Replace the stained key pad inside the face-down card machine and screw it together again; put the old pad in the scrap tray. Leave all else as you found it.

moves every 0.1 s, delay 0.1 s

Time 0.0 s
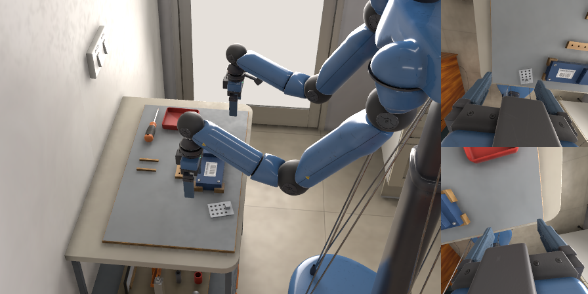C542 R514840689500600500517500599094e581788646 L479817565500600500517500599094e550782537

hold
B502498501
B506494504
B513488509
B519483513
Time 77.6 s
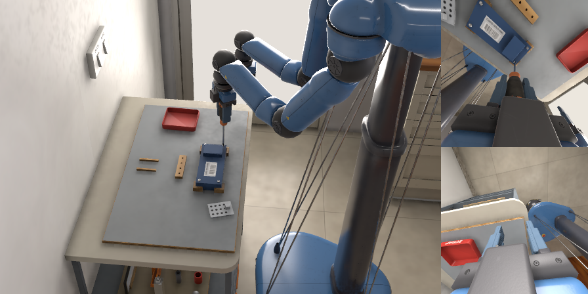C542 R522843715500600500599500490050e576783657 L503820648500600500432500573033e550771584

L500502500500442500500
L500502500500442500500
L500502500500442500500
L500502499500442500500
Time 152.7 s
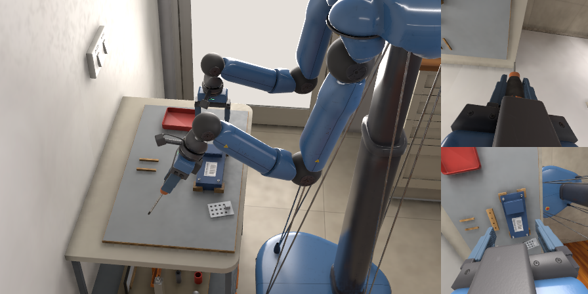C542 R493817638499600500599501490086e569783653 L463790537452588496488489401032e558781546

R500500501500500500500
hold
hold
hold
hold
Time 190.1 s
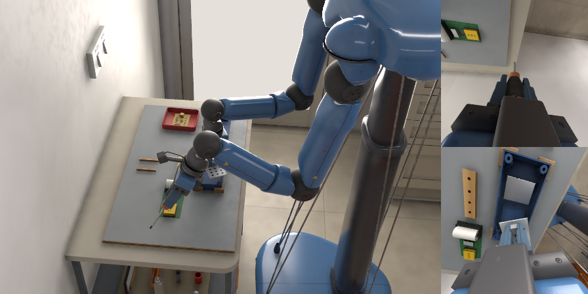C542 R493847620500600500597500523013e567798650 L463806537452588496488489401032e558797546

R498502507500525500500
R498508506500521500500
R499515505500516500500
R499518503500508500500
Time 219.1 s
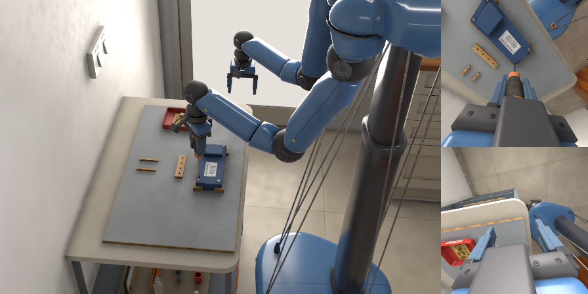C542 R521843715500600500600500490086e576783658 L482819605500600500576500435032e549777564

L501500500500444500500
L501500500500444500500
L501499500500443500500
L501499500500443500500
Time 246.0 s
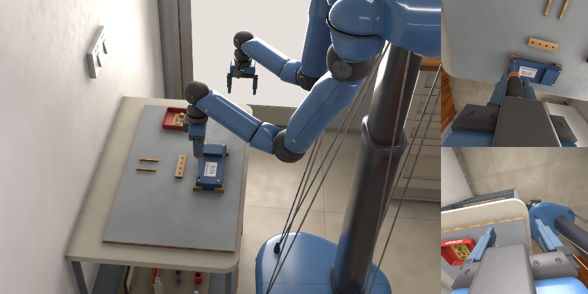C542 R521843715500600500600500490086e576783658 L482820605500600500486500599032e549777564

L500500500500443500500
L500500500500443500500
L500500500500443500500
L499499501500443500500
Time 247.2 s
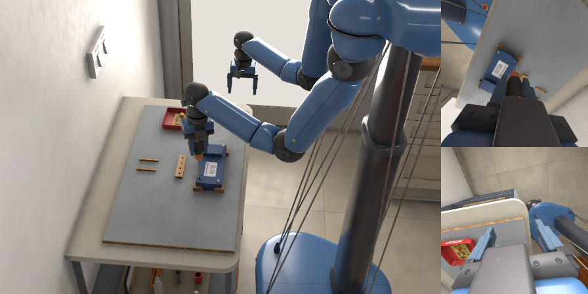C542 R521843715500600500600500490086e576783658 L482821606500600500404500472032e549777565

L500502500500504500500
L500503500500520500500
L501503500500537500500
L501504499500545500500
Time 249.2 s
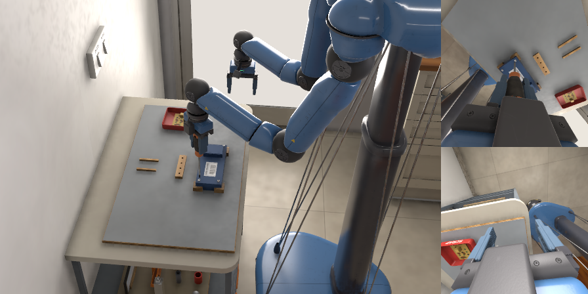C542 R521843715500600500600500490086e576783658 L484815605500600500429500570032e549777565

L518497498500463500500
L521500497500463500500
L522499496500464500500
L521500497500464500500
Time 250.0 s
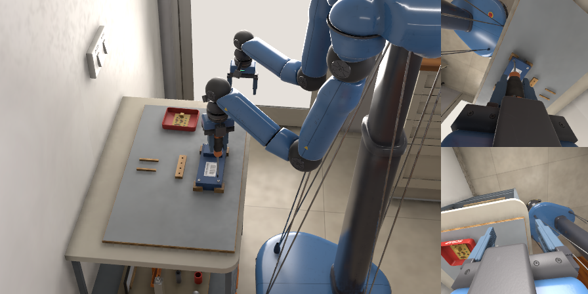C542 R521843715500600500600500490086e576783658 L498815603500600500406500466032e561781559

hold
L500500500500499500500
L500500500
hold
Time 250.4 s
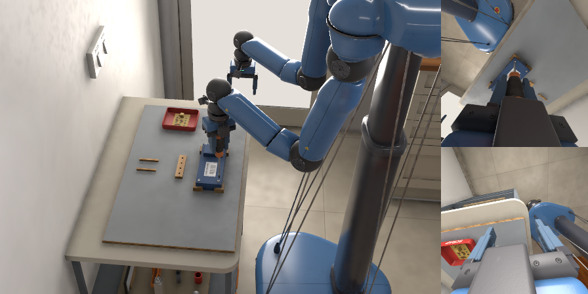C542 R521843715500600500600500490086e576783658 L499816603500600500409500460032e561781559

hold
hold
L499506502
L498512504
L498511503
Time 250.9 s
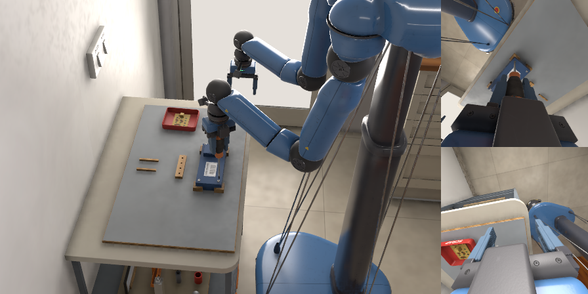C542 R521843715500600500600500490086e576783658 L498819604500600500409500460032e561781559

L499508501500502500500
L500504500500515500500
L501502500500528500500
L501502500501534500500
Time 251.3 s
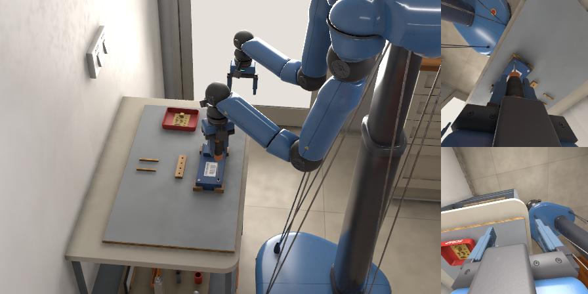C542 R521843715500600500600500490086e576783658 L498820604500600500402500480032e561781559

L501502499501537500500
L501502500500544500500
L501502500500551500500
L501502499500554500500
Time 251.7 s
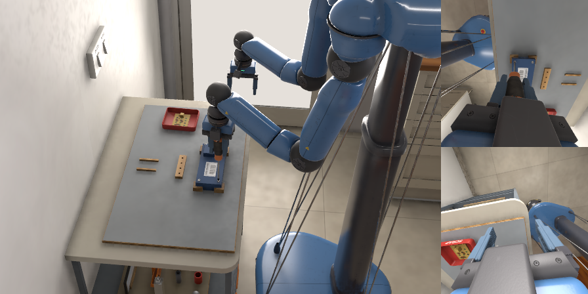C542 R521843715500600500600500490086e576783658 L499820604500600500416500554032e561781559

L500502499501555500500
L500502499500555500500
L500502499500556500500
L500502499500555500500
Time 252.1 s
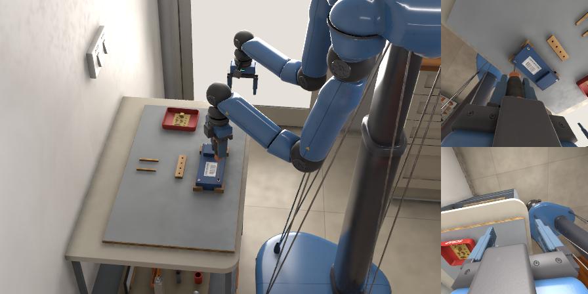C542 R521843715500600500600500490086e576783658 L499820604500600500474500596032e561781559

L500502499500555500500
L500502499501555500500
L499502498501555500500
L499502499500555500500
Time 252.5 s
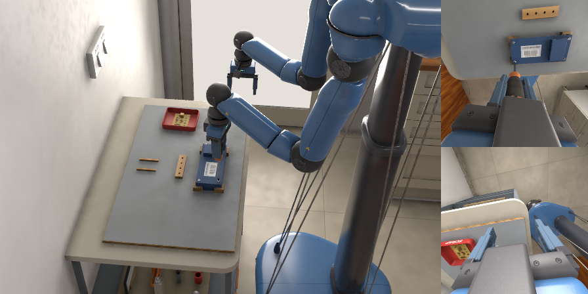C542 R521843715500600500600500490086e576783658 L498820603501600500562500578032e561781558

L499502499500555501500
L499502500500556501500
L499502500500556500500
L499502500500555500500
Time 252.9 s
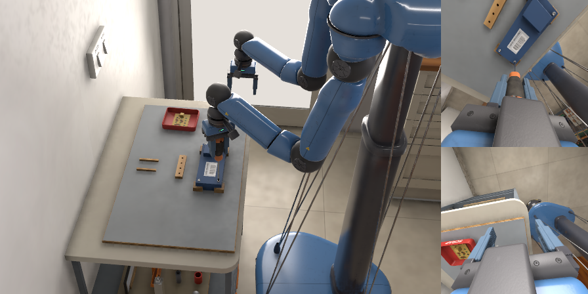C542 R521843715500600500600500490086e576783658 L498820603500600499599500516032e561781559

L499502500501555500500
L499502500501555500500
L499502500501555500500
L499502501501555500500
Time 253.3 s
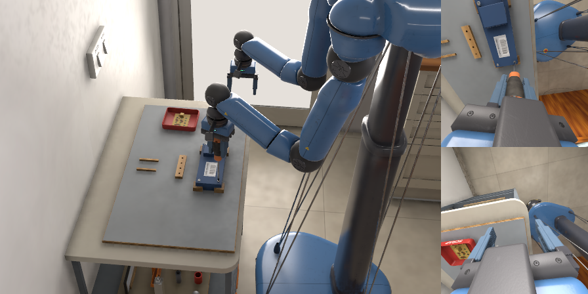C542 R521843715500600500600500490086e576783658 L498820603501600500571500430032e561781559

L500502501500555501500
L500502501500555501500
L500502501501555500500
L500502501501555500500
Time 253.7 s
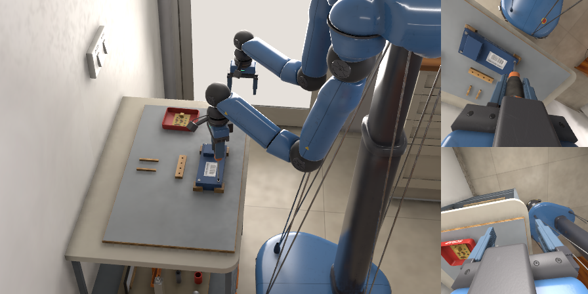C542 R521843715500600500600500490086e576783658 L498820604500600500506500400032e561781559

L500501501501552500500
L500498500501533500500
L500495500500507500500
L500495500500477500500
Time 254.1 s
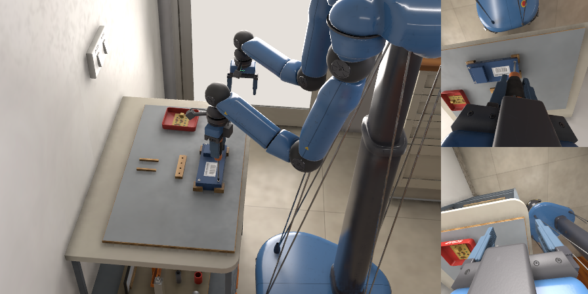C542 R521843715500600500600500490086e576783658 L498819604500600500465500406032e561781559

L500497500500455500500
L500499499500446500500
L500500499500444500500
L500500499500444500500
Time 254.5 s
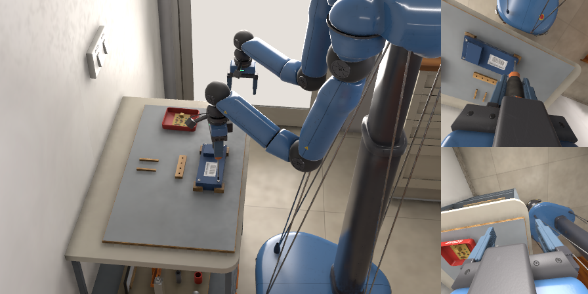C542 R521843715500600500600500490086e576783658 L498819603500600500535500406032e561781559

L501499499500444500500
L501499499499443500500
L501500499499443500500
L501500500500444500500
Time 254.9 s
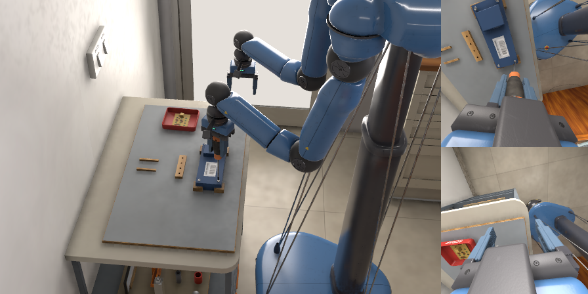C542 R521843715500600500600500490086e576783658 L498819603500600500594500466032e561781559

L501499500500444500500
L501499500500443500500
L501500500500443500500
L501500500500444500500
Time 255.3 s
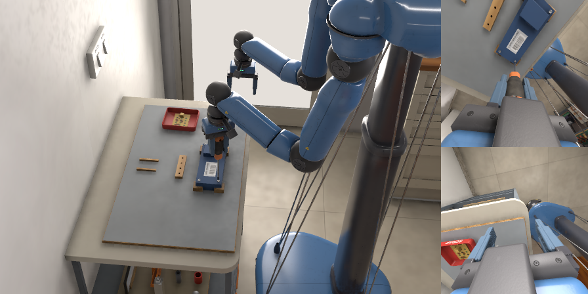C542 R521843715500600500600500490086e576783658 L498819603500600500587500550032e561781559

L501500500500444500500
L501499501500443500500
L501499501500443500500
L500500501500444500500
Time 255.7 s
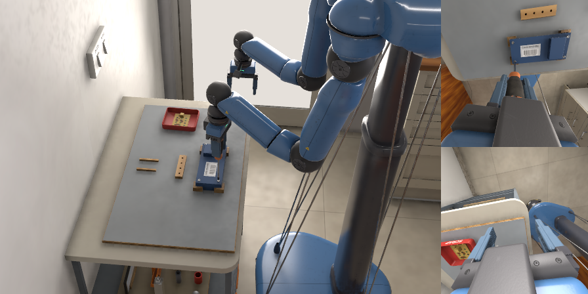C542 R521843715500600500600500490086e576783658 L499819603500600500518500598032e561781559

L500500501500444500500
L500499501500444500500
L500499501500443500500
L500500500500443500500
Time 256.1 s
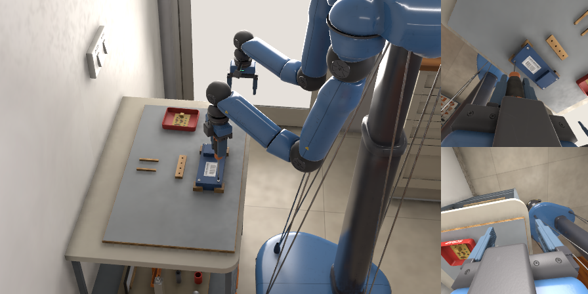C542 R521843715500600500600500490086e576783658 L498819604500600500428500570032e561781559

L500500500500447500500
L500503500500468501500
L500506500500489501500
L500505500
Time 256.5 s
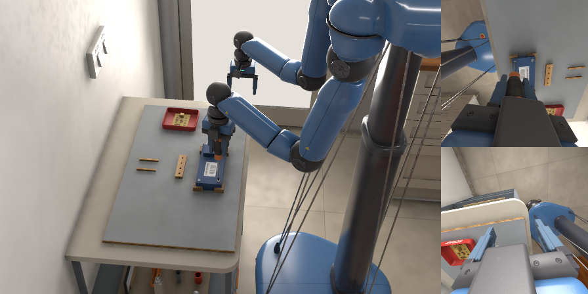C542 R521843715500600500600500490086e576783658 L498820604500600500407500536032e561781558

hold
hold
hold
L500502500500525500500
L500502499500549500500
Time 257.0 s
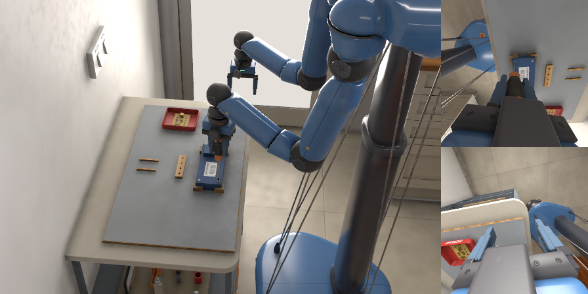C542 R521843715500600500600500490086e576783658 L498820604500600500409500541032e561781559

L501502499500556500500
L501502499500557500500
L500502499500558500500
L500502499500558500500
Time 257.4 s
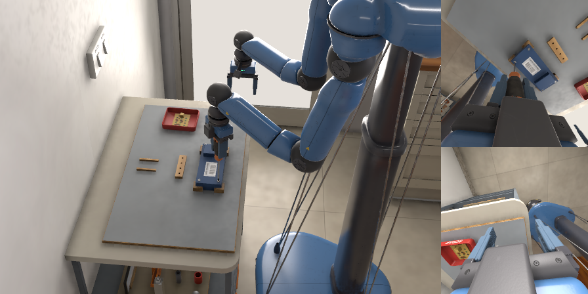C542 R521843715500600500600500490086e576783658 L499820604500600500470500595032e561781558

L500502499500558500500
L499502499500558500500
L499502499501557500500
L499502499501557500500
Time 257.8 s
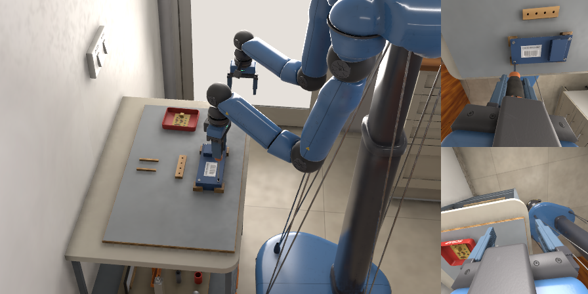C542 R521843715500600500600500490086e576783658 L499820603500600500562500578032e561781558

L499502499500558500500
L499502500500558500500
L499502500500558501500
L499502500501558501500
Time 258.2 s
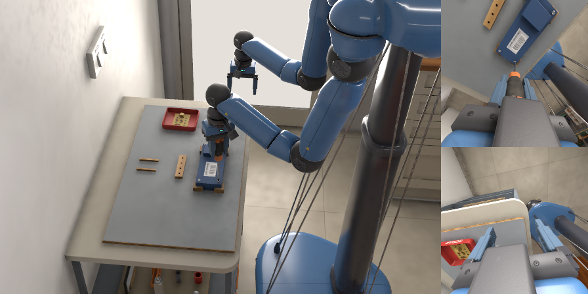C542 R521843715500600500600500490086e576783658 L498820603500600500600500503032e561781558

L499502500501558500500
L499502501500557500500
L499502501500557500500
L499502501501558500500
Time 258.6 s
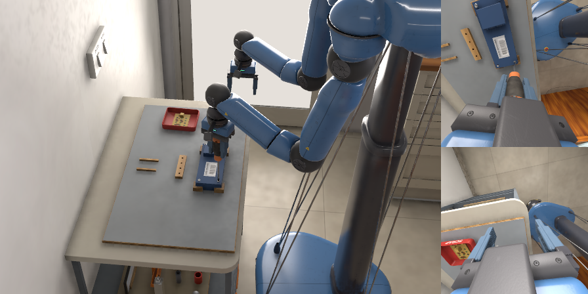C542 R521843715500600500600500490086e576783658 L498820603500600499567499425032e561781559

L500502501501558500500
L500502501501558501500
L500502501501558500500
L500502501500554500500
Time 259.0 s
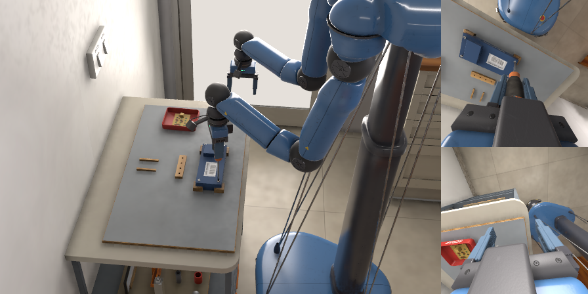C542 R521843715500600500600500490086e576783658 L498820604500600500496500400032e561781559

L500498501500533500500
L500495500501508500500
L500495499501479500500
L500498499500455500500
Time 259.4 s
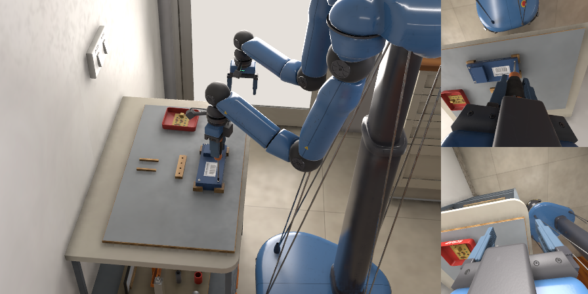C542 R521843716500600500600500490086e576783658 L498819604500600500472500404032e561781559

L500499499499445500500
L500499499500444500500
L501499499500444500500
L501500499500444500500
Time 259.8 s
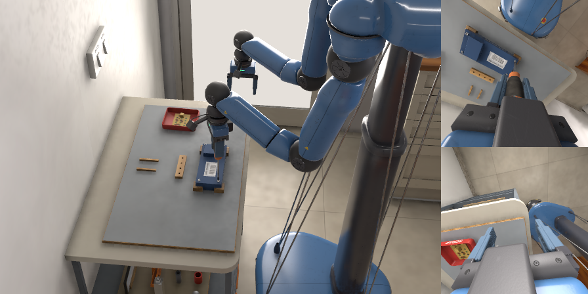C542 R521843715500600500600500490086e576783658 L498819603500600500544500410032e561781559

L501500500500443500500
L501500500500443500500
L501499499500444500500
L501499499500444500500
